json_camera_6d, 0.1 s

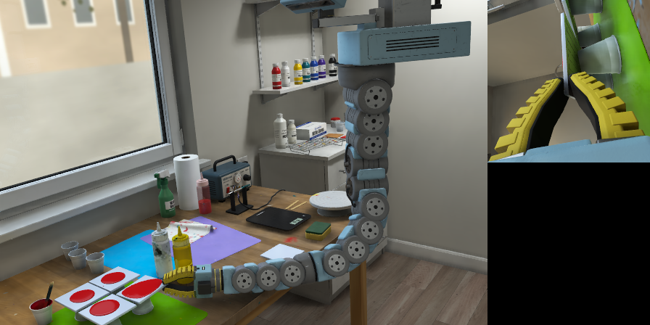R -223 340 1298, -100 4 -9, 2 97 25, 4. Base. Camera 716, -8 -96 -26
{"arm": {"position": [-0.223, 0.340, 1.298], "rotation": [-0.094, -0.250, 0.964, 0.017, 0.967, 0.253], "gripper": 0.004}, "base": [0.000, 0.000, 0.000]}

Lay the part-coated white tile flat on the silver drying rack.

{"arm": {"position": [-0.221, 0.316, 1.292], "rotation": [-0.094, -0.251, 0.964, -0.065, 0.967, 0.245], "gripper": 0.000}, "base": [0.000, 0.000, 0.000]}
